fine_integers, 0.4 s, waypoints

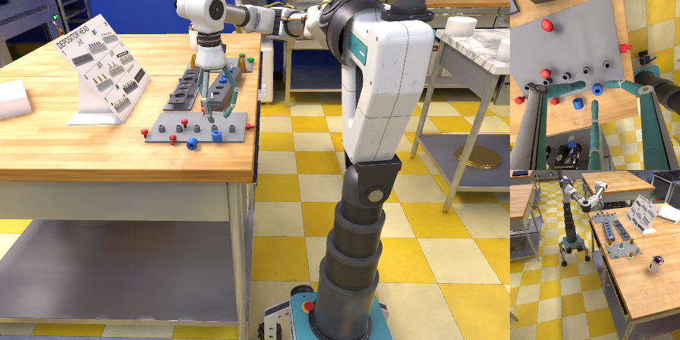R 363 -301 981, 0 0 -100, -65 76 0, 43, tips 0 -28 199, 24 14 199, -24 14 200. Base. Camera 280 666 1438, -2 -83 -56, -100 4 -2
36284,-30090,98081,10844,-29476,64,4278,0,-2806,19925,2394,1419,19915,-2393,1352,19952,0,0,0

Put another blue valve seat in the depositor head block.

36296,-28084,94742,10854,-29473,0,4290,0,-2814,19923,2323,1401,19910,-2369,1346,19946,10,-2,3
